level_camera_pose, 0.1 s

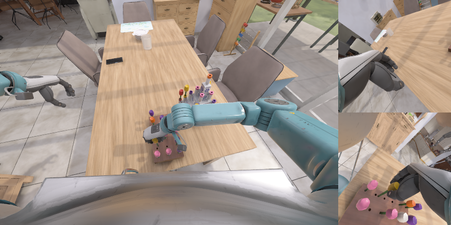R -63 502 169, 0 100 1, -100 0 1, 21, tips 13 28 125, 20 64 127, 3 65 126. L -414 353 292, 0 100 0, -7 0 -100, 41, tips 15 -19 124, 21 -75 126, 4 -75 125. Base. Head -2 57. Camera 671, 0 84 54, 100 0 0
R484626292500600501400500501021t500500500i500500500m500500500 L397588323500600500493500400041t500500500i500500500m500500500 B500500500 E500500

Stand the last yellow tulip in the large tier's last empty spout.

R490616294500600500400500498005t501511497i500495499m501494498 L397588323500600500493500400042i500499500m500499500
